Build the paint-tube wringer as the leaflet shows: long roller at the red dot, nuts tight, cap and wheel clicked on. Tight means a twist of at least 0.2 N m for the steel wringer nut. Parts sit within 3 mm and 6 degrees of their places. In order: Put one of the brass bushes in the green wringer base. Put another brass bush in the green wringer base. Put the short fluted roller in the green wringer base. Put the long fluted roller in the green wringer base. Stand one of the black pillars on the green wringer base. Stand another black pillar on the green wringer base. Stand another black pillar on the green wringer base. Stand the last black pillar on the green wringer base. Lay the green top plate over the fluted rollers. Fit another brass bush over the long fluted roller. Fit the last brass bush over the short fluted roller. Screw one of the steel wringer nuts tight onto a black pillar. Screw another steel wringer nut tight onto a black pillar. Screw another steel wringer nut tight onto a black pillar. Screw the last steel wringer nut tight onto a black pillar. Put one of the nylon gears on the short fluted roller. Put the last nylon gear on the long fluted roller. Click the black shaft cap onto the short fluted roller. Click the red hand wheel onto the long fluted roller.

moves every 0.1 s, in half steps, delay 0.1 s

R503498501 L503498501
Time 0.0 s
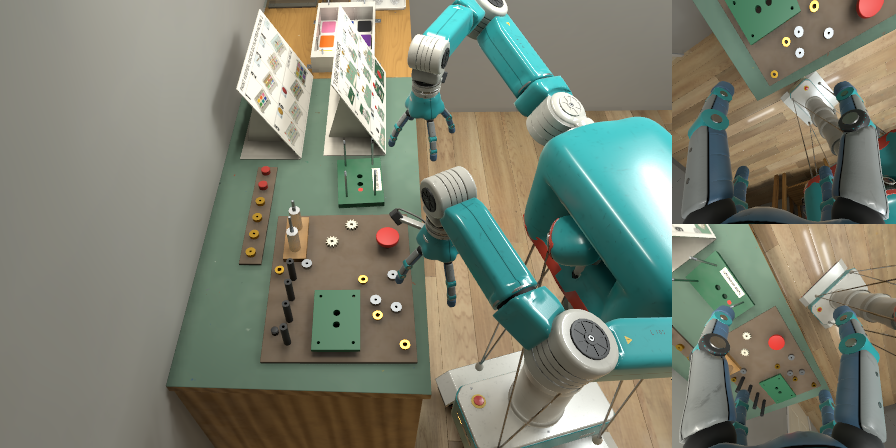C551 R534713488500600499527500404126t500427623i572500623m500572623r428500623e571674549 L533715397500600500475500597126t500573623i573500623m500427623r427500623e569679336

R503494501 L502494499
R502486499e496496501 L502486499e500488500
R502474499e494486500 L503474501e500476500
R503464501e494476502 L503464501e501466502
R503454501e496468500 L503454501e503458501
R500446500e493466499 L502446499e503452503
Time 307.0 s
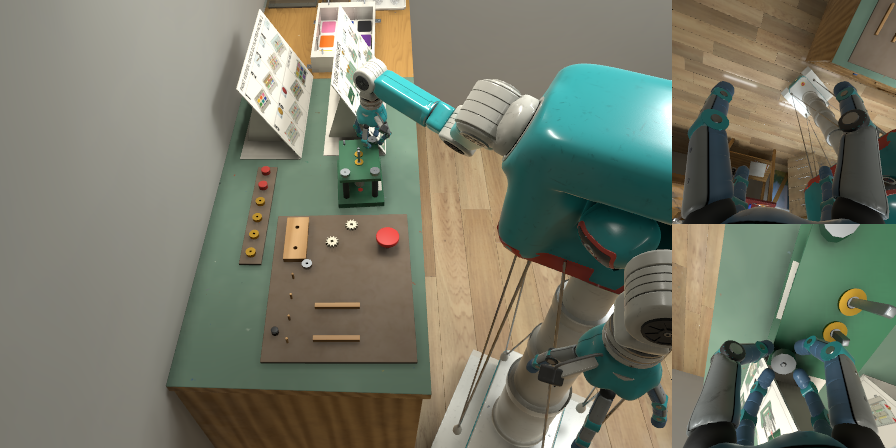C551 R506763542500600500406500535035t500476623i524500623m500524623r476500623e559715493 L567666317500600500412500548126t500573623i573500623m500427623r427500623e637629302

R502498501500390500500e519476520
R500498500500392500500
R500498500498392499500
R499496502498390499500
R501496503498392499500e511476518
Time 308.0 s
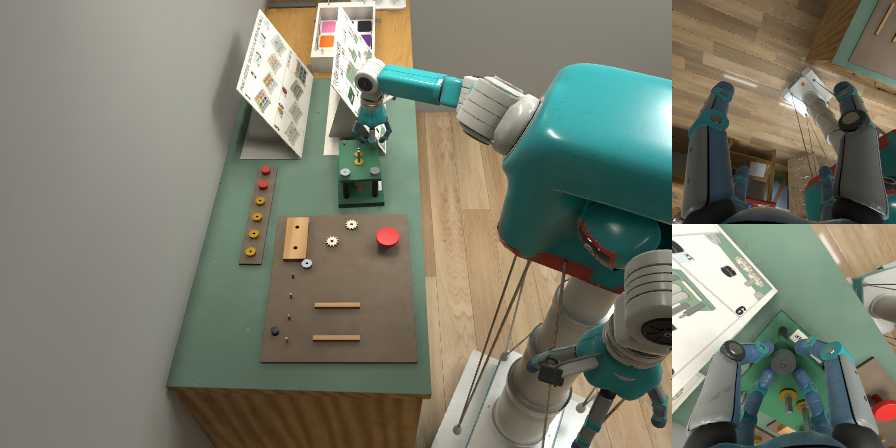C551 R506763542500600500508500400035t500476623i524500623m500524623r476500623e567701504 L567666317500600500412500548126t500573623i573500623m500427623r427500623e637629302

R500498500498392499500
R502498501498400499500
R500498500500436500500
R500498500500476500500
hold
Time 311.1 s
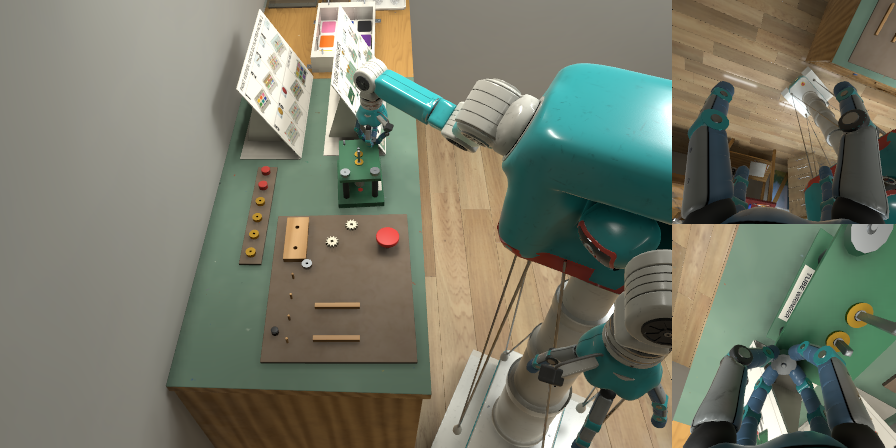C551 R506763542500600500407500537019t500484623i516500622m500517622r483500623e560715494 L567666317500600500412500548126t500573623i573500623m500427623r427500623e637629302

R499496502502606501500
R499496502502606501500
R499494502502604501500t500517490i477501487m501479488r523501487
R500494500502606501500i477501487m501479488r523501487
R500494500502604501500i478501487m501479488r523501487e462516473
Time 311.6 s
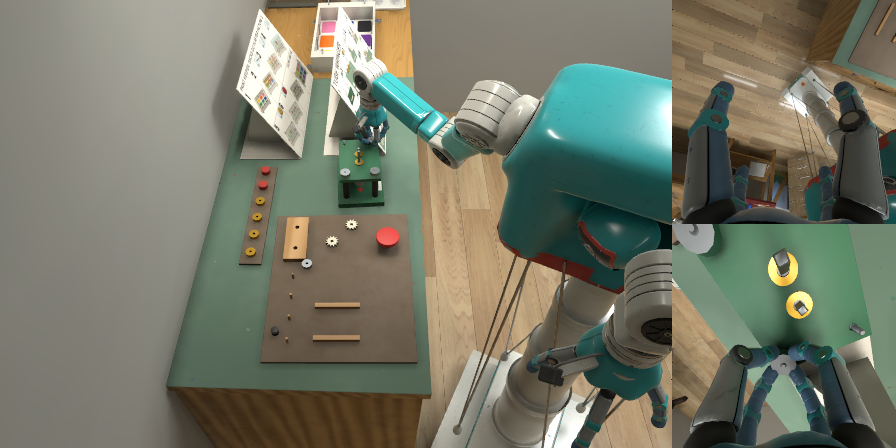C551 R506764542500600500478500598019t500484623i516500622m500517622r483500623e552720488 L567666317500600500412500548126t500573623i573500623m500427623r427500623e637629302

R500494500502604501500i478501486r524501486
R500494500502604501500i478502486r524502486
R500494500502604501500i478502486m501478487r524502486
R500494500502598501500i478502487m501478488r524502486
R500494500500562500500i478502487m501478488r524502486
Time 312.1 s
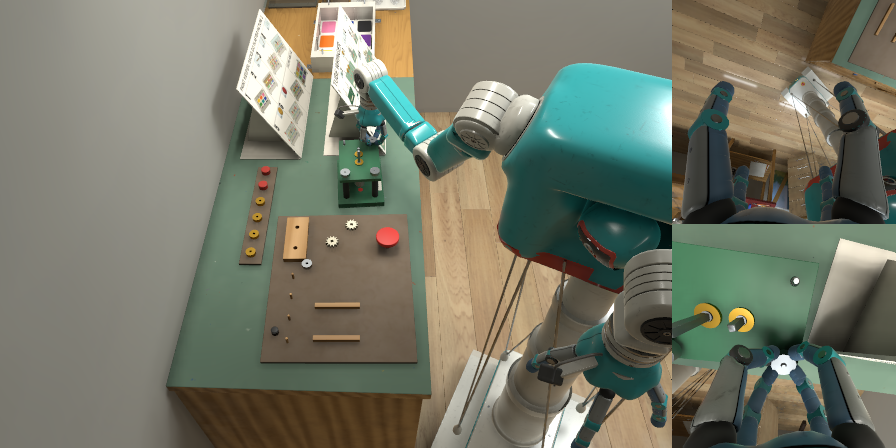C551 R506764542500600500567500574019t500484623i515500622m500517622r483500623e542723481 L567666317500600500412500548126t500573623i573500623m500427623r427500623e637629302

R500494500500522500500i478502487m501478488r524502486
Ri478502487m501478487r524502486
Ri478502487m501478487r524502486
Ri478502487m501478487r524502486
Ri478502487m501478487r524502486
Ri478502487m501478487r524502486
R500492500i478502487m501478487r524502486
Rt500517490i478503487m501478487r524503486
Ri478503487m501478487r524503486
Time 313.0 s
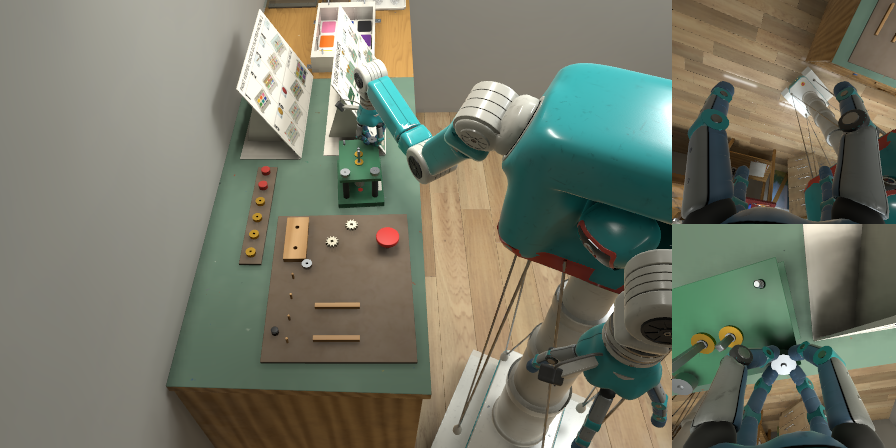C551 R506764542500600500585500553019t500484623i516500623m500517623r483500623e539724479 L567666317500600500412500548126t500573623i573500623m500427623r427500623e637629302

Ri478503487m501478487r524503486
Ri478503487m501478487r524503486
Rt500509495i488502494m501488494r513502494
Rt500499500i499500500m500499500r501500500
R498492499500498500500t500499500i501500500m500501500r499500500
R498492499500494500500t500498500i502500500m500503500r498500500
R501496498500482500500t500497499i503500499m500503499r497500499
R503500499500466500500t500494500i507500500m500505499r495500499
R502500501498444499500
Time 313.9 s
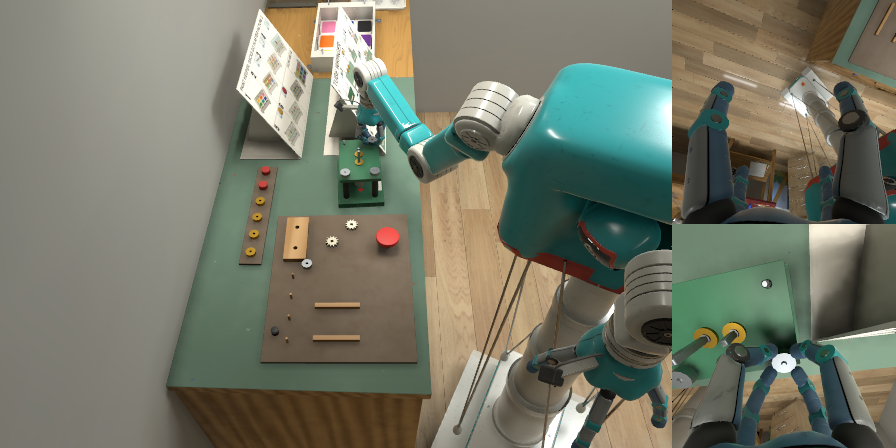C551 R506763542500600500580500561027t500481622i519500623m500521623r479500623e540724480 L567666317500600500412500548126t500573623i573500623m500427623r427500623e637629302

R500500500498416499500m500503500r497500500
R500498500498398499500t500498500
R503498499500392500500
R502498501500392500500
R502500501498392499500
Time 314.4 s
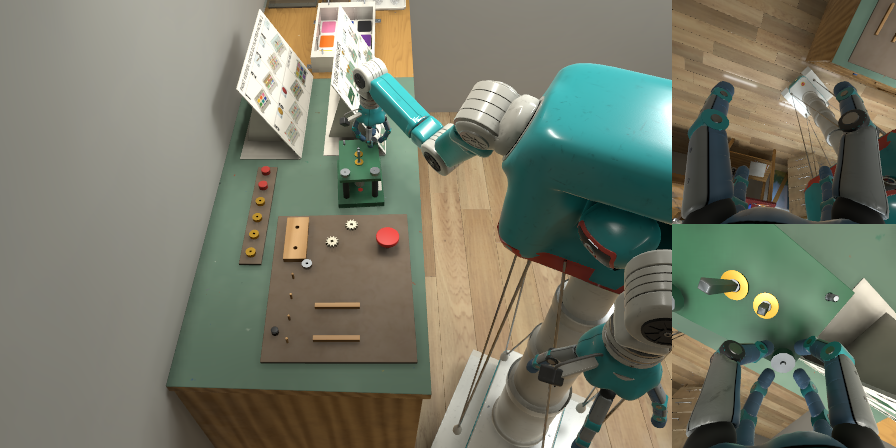C551 R506763542500600500519500598035t500476623i524500623m500524623r476500623e549722485 L567666317500600500412500548126t500573623i573500623m500427623r427500623e637629302

R500500500498392499500
R500498500498392499500e527484522
R502498501498392499500
R502498501498392499500
R502498501500390500500
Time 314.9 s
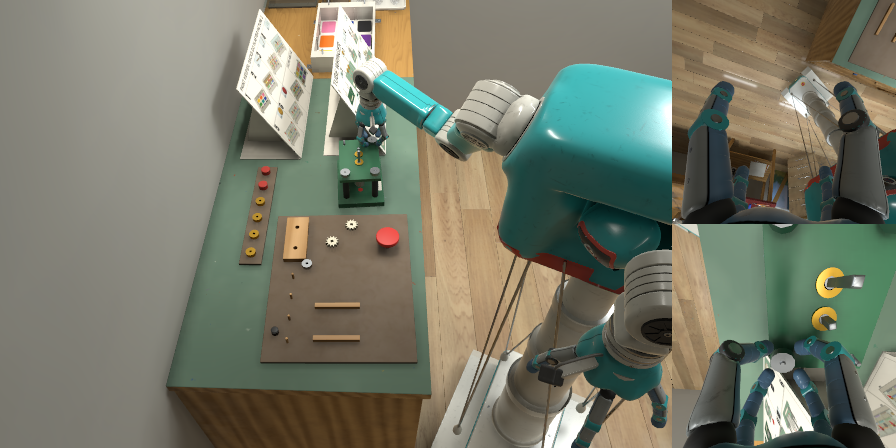C551 R506763542500600500421500561035t500476623i524500623m500524623r476500623e557717491 L567666317500600500412500548126t500573623i573500623m500427623r427500623e637629302

R500498500500390500500
R500498500498392499500
R500498500498392499500e515476520
R500498500498392499500
R500496500498392499500
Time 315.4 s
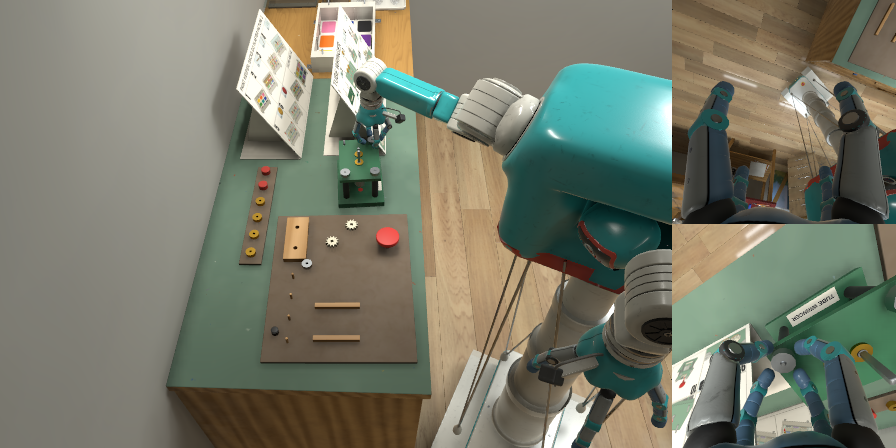C551 R506763542500600500406500466035t500476623i524500623m500524623r476500623e563710498 L567666317500600500412500548126t500573623i573500623m500427623r427500623e637629302

R501496503498390499500
R502498501498390499500e510476516
R502498501498392499500
R500498500500394500500
R500498500500392500500
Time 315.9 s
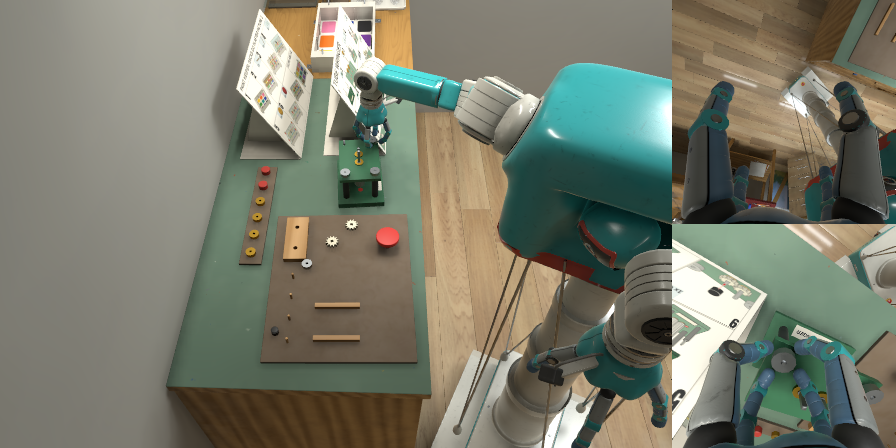C551 R506763542500600500478500403035t500476623i524500623m500524623r476500623e567703503 L567666317500600500412500548126t500573623i573500623m500427623r427500623e637629302

R500498500498390499500e504478515
R500498500498392499500
R500498500498392499500
R500496500498414499500
R502498501500460500500
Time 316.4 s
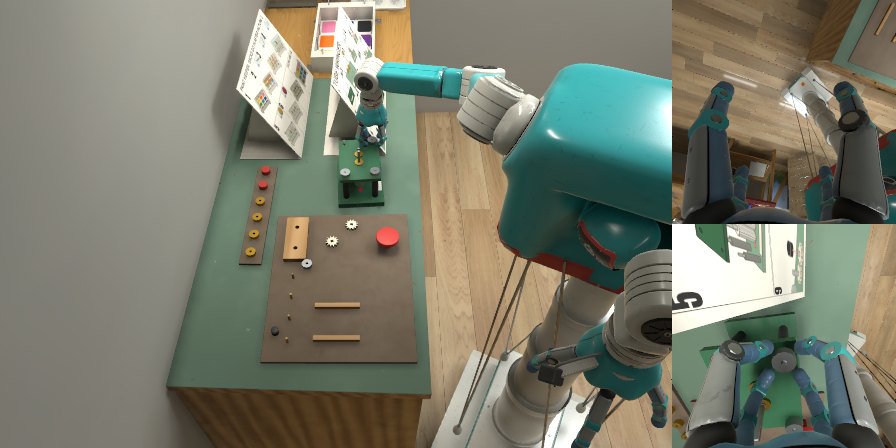C551 R506763542500600500569500428035t500476623i524500623m500524623r476500623e568696507 L567666317500600500412500548126t500573623i573500623m500427623r427500623e637629302

R502498501500490500500
hold
hold
Rt500504500i495500500m500496500r504500500
hold
R500498500500502500500t500504500i495500500r504500500
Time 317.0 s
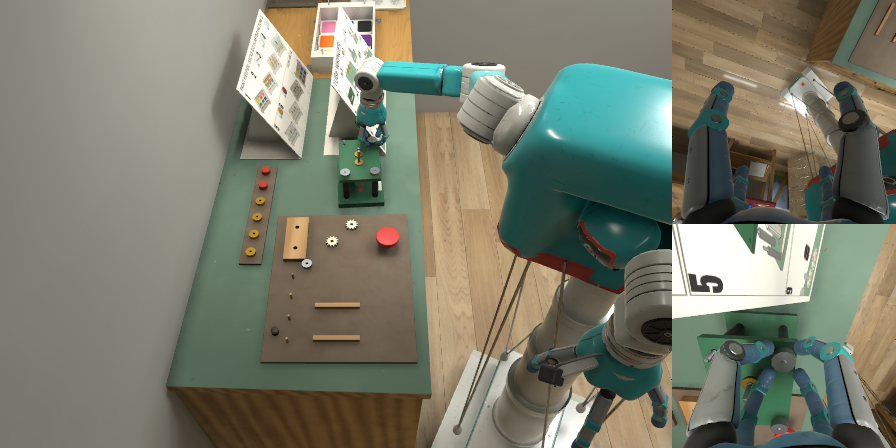C551 R506763542500600500576500435034t500476623i524500623m500524623r476500623e568694508 L567666317500600500412500548126t500573623i573500623m500427623r427500623e637629302

R500498500500504500500t500504500i495500500m500496500r505500500
R500498500500506500500t500504500i495500500m500496500
R500500500500508500500t500504500i499500499m500496500r505500500
R502500501500512500500t500501500i498500499m500499500r501500500
R502500501500522500500t500507497i487500494m500489495r511500495
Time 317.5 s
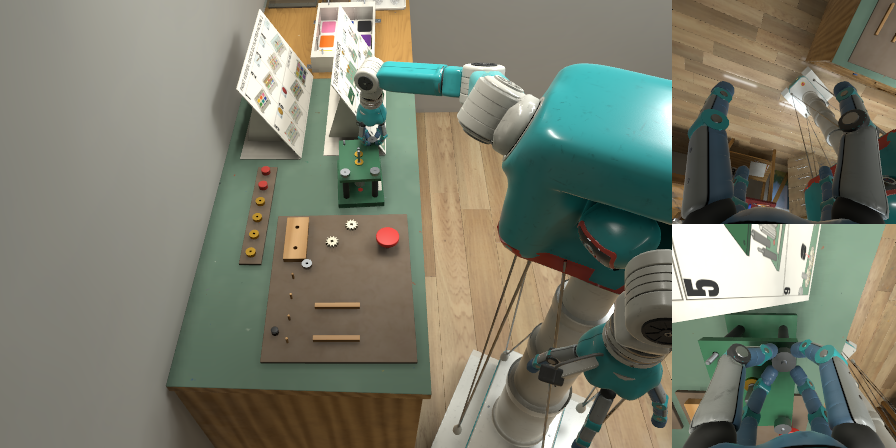C551 R506763542500600500573500431024t500481624i519500624m500519623r481500624e568694508 L567666317500600500412500548126t500573623i573500623m500427623r427500623e637629302

R502500501500540500500t500515492i476500487m500479488r521500488e500516491
R500498500502560501500m500480489r521500488
R500498500502582501500t500513493i480500489m500482490
R500496500501598503500
R500496500501606503500
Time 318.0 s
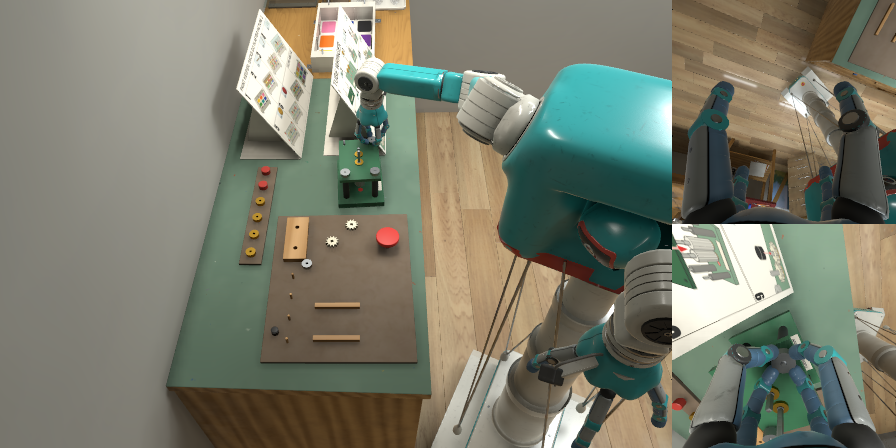C551 R506763542500600500537500407020t500483623i516500623m500517622r483500622e568698506 L567666317500600500412500548126t500573623i573500623m500427623r427500623e637629302

R500496500500606500500e491528482
R500496500500608500500
R500496500502608501500
R500496500502606501500
R500496500502606501500e485528480
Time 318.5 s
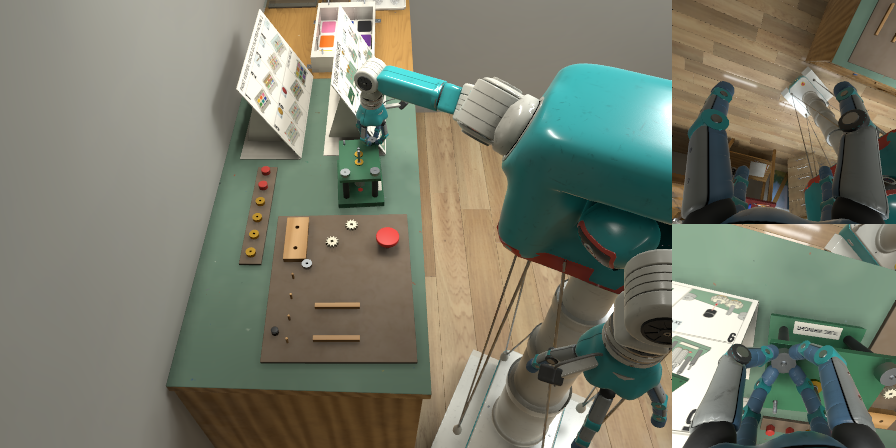C551 R506763542500600500443500418020t500483622i516500623m500517622r483500622e566705502 L567666317500600500412500548126t500573623i573500623m500427623r427500623e637629302

R500496500500608500500
R500496500502608501500
R500496500502606501500
R500496500501606503500e478528477
R500496500501608503500t500515492i478500488m500480489r522500487
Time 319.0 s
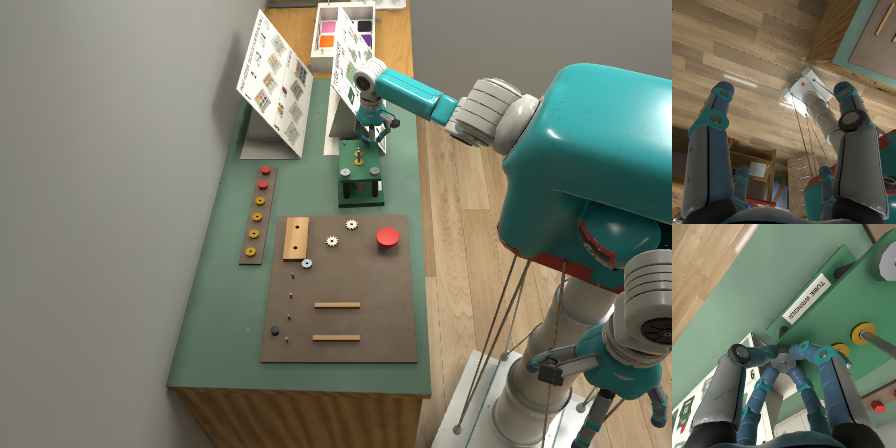C551 R506763542500600500401500512020t500483622i516500623m500517622r483500622e562712496 L567666317500600500412500548126t500573623i573500623m500427623r427500623e637629302

R500496500502610501500t500516491i476500486m500478487r524500485
R499496502500608500500t500518490i474500484m500475485r527500483
R499496502500608500500
R499496502502608501500t500518489
R500494500502610501500m499476485e462522472
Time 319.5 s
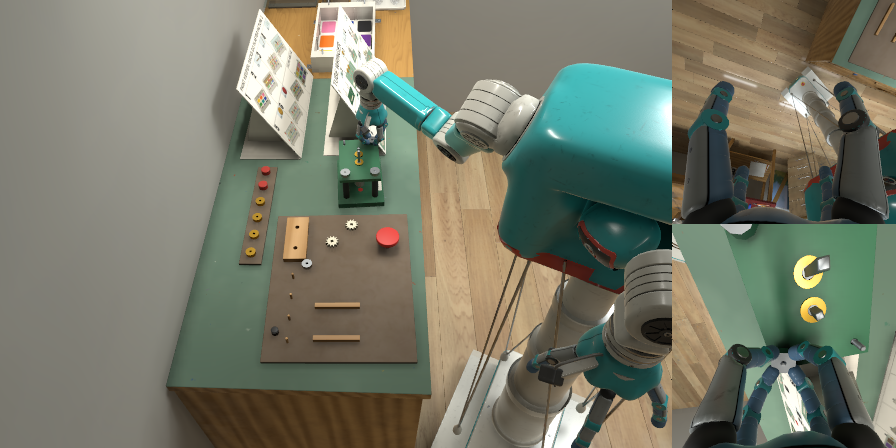C551 R506763542500600500455500589019t500484622i516500622m500516622r483500622e556718490 L567666317500600500412500548126t500573623i573500623m500427623r427500623e637629302

R498494499502610501500
R498496499502608501500
R498496499502612501500
R498496499500604500500
R502496501500566500500
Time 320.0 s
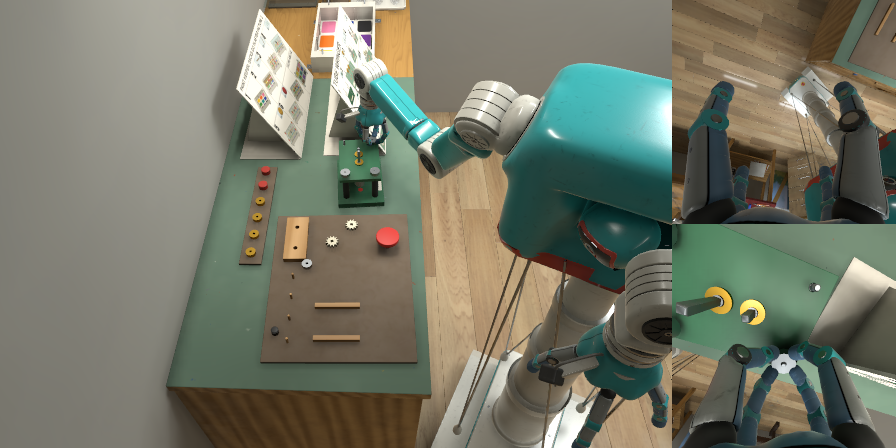C551 R506763542500600500550500587019t500486621i514500622m500519623r481500623e546723483 L567666317500600500412500548126t500573623i573500623m500427623r427500623e637629302

R507498499500526500500t500512493i478500486m499472483r530500481
Rt500512493i478500485m500477485
Rr527500483
Rt500512493m500477485r526500484
Rt500506496i485500490m500484490r519500489
Rt500495501i501500498m500498498r504500497
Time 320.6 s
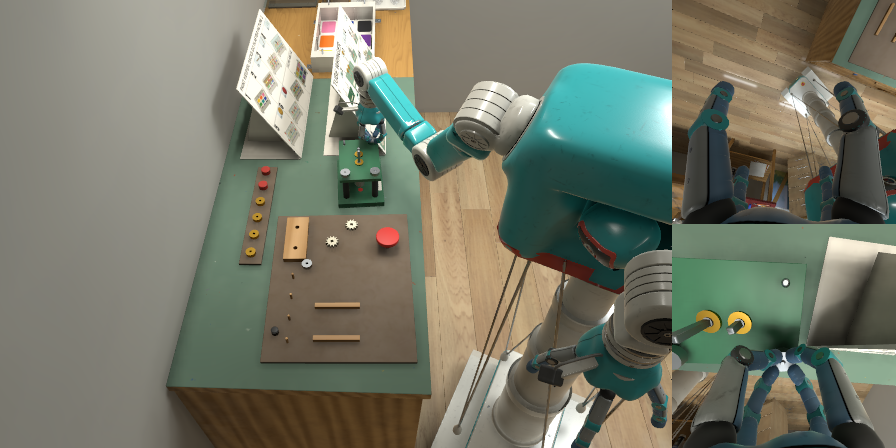C551 R506762542500600501567500575013t500488620i512500621m500515621r483500622e543723482 L567666317500600500412500548126t500573623i573500623m500427623r427500623e637629302

R503504497498494499500t500487503i512500502m500509502r493500501
R501504498498486499500t500485503i514500502m500511502r491500501
R501504498500472500500t500485504i513500503m500512503r489500503
R500500500500456500500t500495501i507500501m500507501r495500501
R502498501500430500500i502500500m500502500
R500498500499406497500t500502500
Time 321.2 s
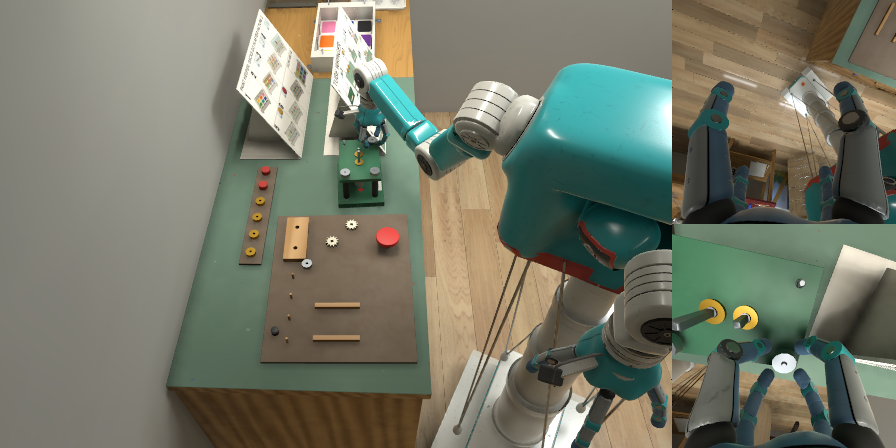C551 R506763542500600500551500586040t500473623i525500623m500526623r474500623e545723483 L567666317500600500412500548126t500573623i573500623m500427623r427500623e637629302

R500498500499396497500
R502500501498394499500
R502498501497394501500
R500496500499394502500
R500498500500394500500e526482521
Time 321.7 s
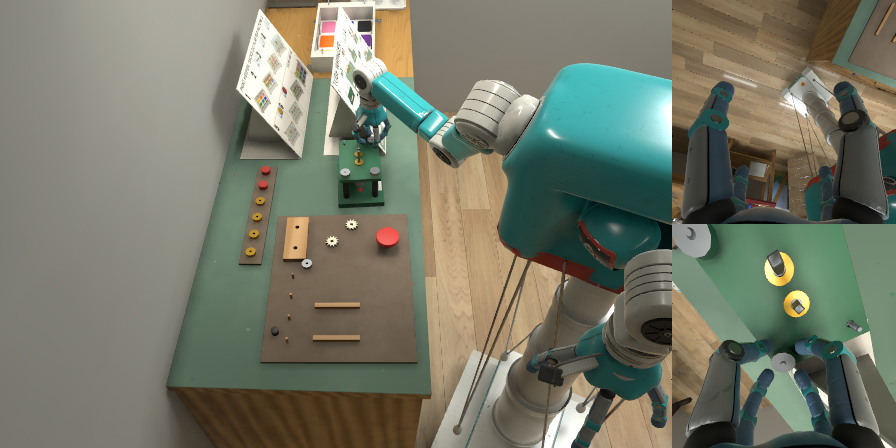C551 R506763542500600500462500593038t500475623i525500623m500526623r475500623e554719489 L567666317500600500412500548126t500573623i573500623m500427623r427500623e637629302

R502498501498402499500
R502498501498438499500
hold
hold
hold
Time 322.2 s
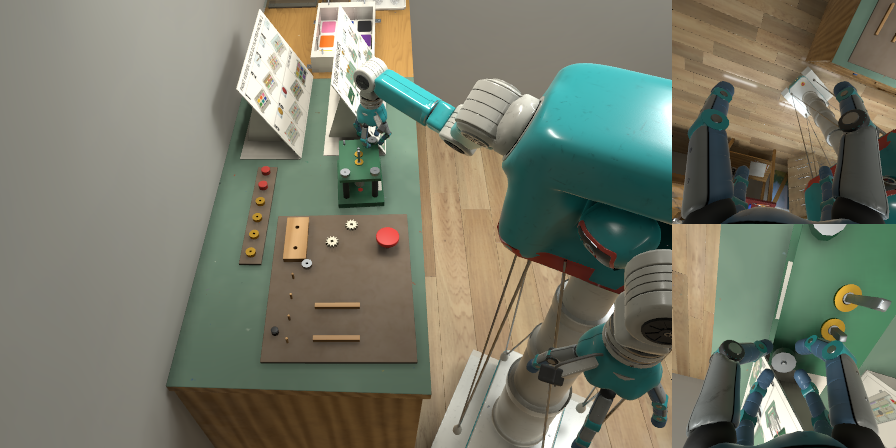C551 R506763542500600500413500549038t500475623i525500623m500526623r475500623e559715493 L567666317500600500412500548126t500573623i573500623m500427623r427500623e637629302

hold
hold
R499502502
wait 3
Rt500505500i496500500m500496500r504500500
Rm500495500r505500500
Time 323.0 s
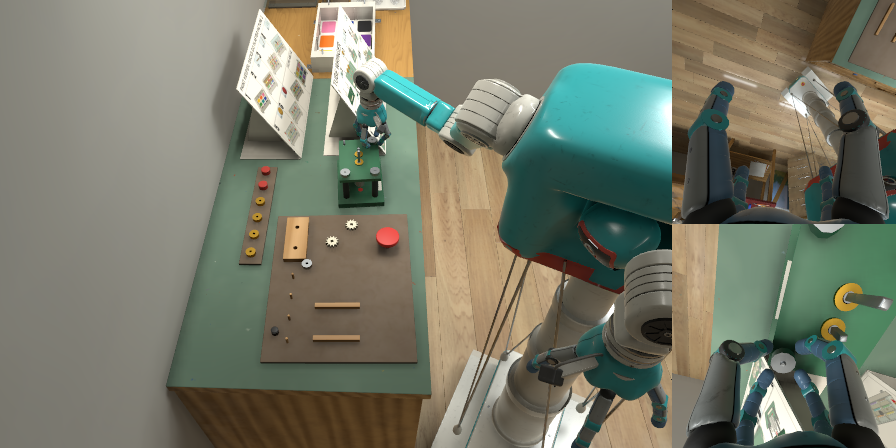C551 R506763542500600500413500549038t500475623i525500623m500526623r475500623e559715493 L567666317500600500412500548126t500573623i573500623m500427623r427500623e637629302

Rt500505500i496500500r505500500
Rt500505500i495500500m500495500r505500500
Rt500505500m500495500r505500500
R500498500500502500500t500501500i495500500m500495500r505500500
Ri495500500m500495500r501500500
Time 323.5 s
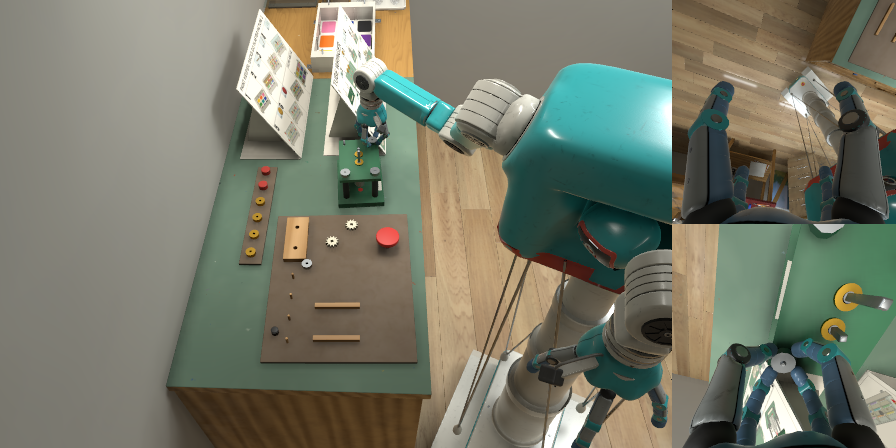C551 R506763542500600500413500549025t500481624i520500623m500520623r480500623e559715493 L567666317500600500412500548126t500573623i573500623m500427623r427500623e637629302

R500498500500502500500t500503499i499500500m500498499r502500499
R500498500500506500500t500511495i489500494m500489494r513500493
R500500500500510500500t500518491i479500488m500479488r524500487
R500498500500516500500t500522487i473500482m500472482r530500481
R500496500500524500500t500519489i477500485m500475485r526500484
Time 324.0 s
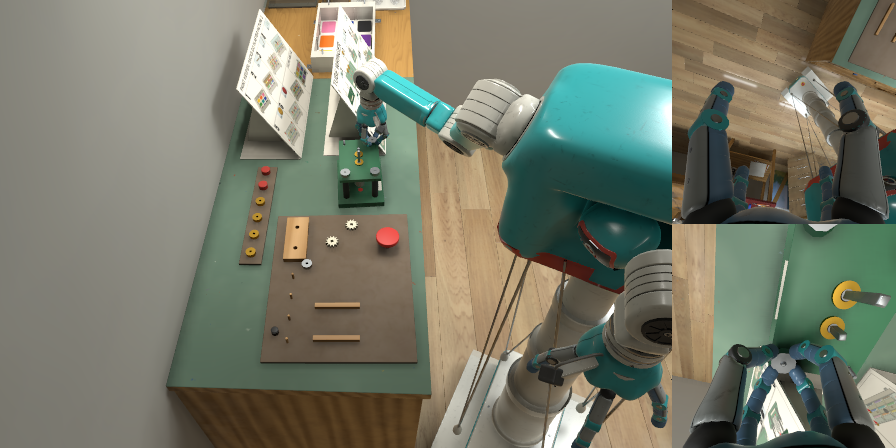C551 R506763542500600500416500554021t500483623i517500622m500517623r482500623e559715493 L567666317500600500412500548126t500573623i573500623m500427623r427500623e637629302

R499496502502528501500t500517491i479500488m500478487r523500487
R500496500502530501500t500515492i481500490m500480489r521500489
R500496500500520500500t500517491i479500488m500478487r524500487
Rt500519489i476500485m500475484r526500484
Rt500520488i475500484m500474483r527500482
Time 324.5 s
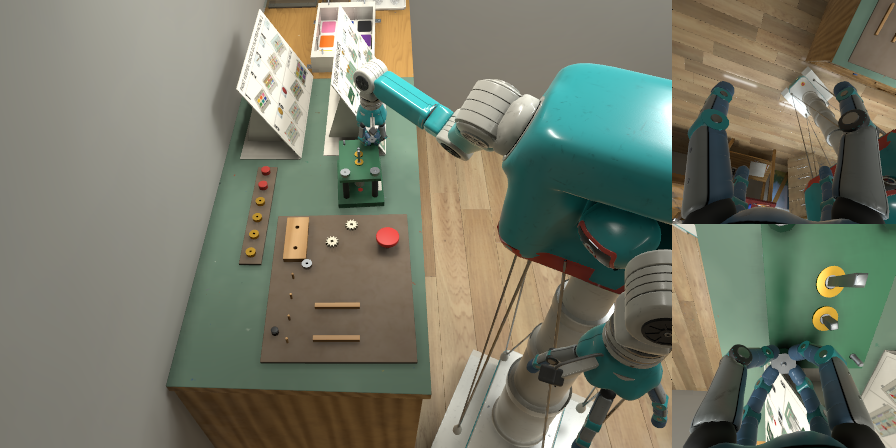C551 R506763542500600500429500570019t500484623i516500622m500516622r483500623e558717491 L567666317500600500412500548126t500573623i573500623m500427623r427500623e637629302

hold
Rt500515492i480500489m500480488r521500488
Rt500505498i493500497m500493497r508500497
Rt500499500i501500500m500501500r499500500
Rt500498500i502500500m500502500r498500500
Rt500497500i503500500m500503500r497500500
Rt500496500i504500500m500504500r496500500
Rt500495500i506500500m500505500r494500500
Rm500505500
Rr497500500
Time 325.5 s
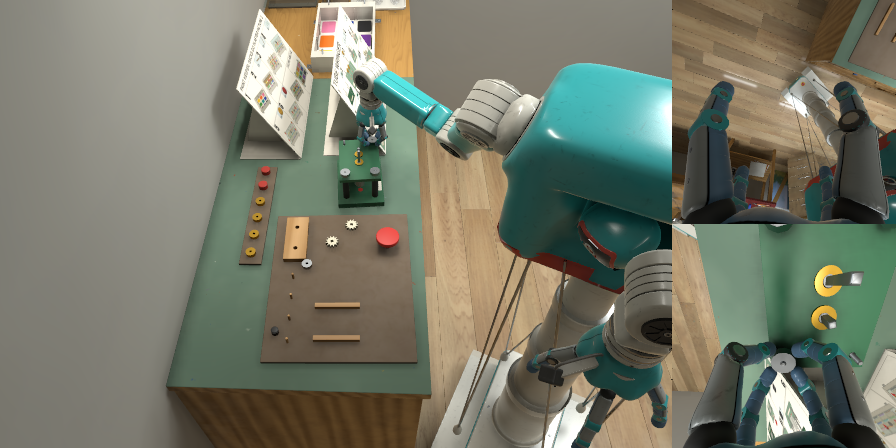C551 R506763542500600500430500571030t500478623i521500623m500521623r478500623e557716492 L567666317500600500412500548126t500573623i573500623m500427623r427500623e637629302

Rt500499500
Ri501500501
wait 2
R500486500t500497500i502500500m500503501r497500500
R500472500
R496454498
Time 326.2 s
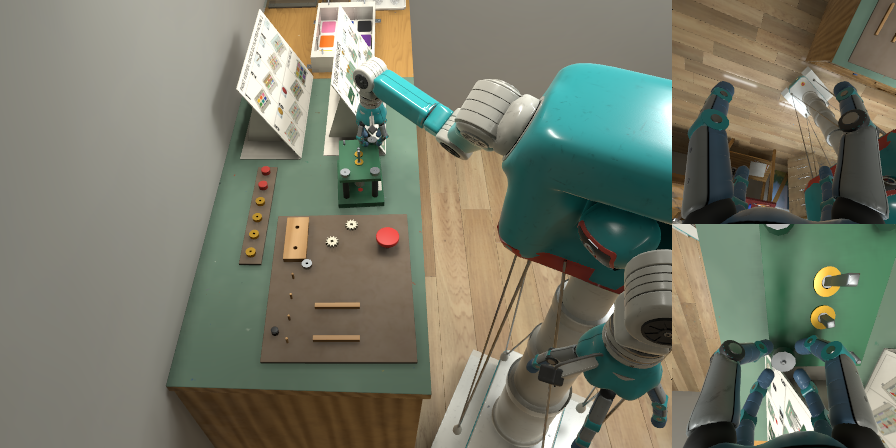C551 R506761542500600500430500571038t500474623i526500623m500526623r474500623e557716492 L567666317500600500412500548126t500573623i573500623m500427623r427500623e637629302

R490446489500496500500m500501500
R472448470500490500500e503488512
R457460449500486500500e506480520
R445474433500482500500e505476522
R440484424500482500500e498476523
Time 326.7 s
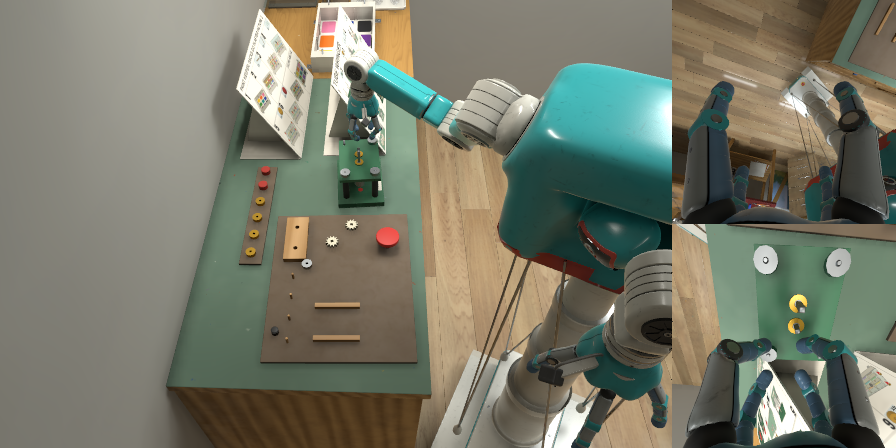C551 R499750534500600501424500565041t500473623i527500623m500527623r473500623e558713495 L567666317500600500412500548126t500573623i573500623m500427623r427500623e637629302

R439494417498482499500e491478520
R441502413497482501500e482482516
R444508412499482502500e473492505
R446512411499484502500e468496503
R452514409498484499500e463500498
